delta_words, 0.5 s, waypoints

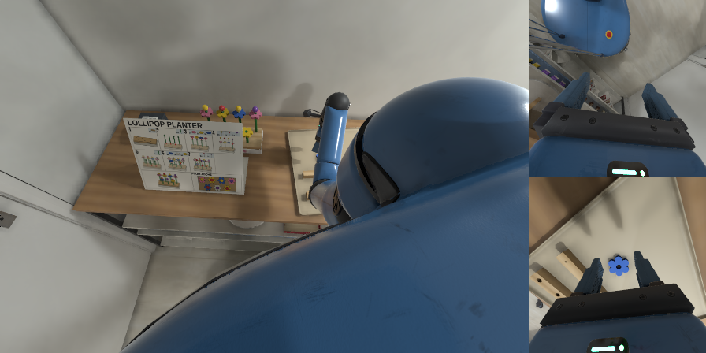R 227 710 570, -9 100 3, 32 0 95, 56. L -237 750 -103, 0 100 0, -82 0 -58, 94. Base. Camera 794, 0 87 50, 100 0 0

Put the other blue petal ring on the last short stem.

R right 31 down 32 near 16 cw 6 L right 0 B500500500
